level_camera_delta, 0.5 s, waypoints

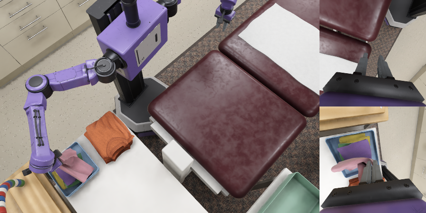R -512 1071 212, -21 95 23, -65 -31 69, 6. L 313 1082 958, 0 100 0, -80 0 60, 30. Base. Camera 2024, -3 92 40, 100 4 0

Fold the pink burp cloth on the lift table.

R500499499501500501494 L500500500 B500500500
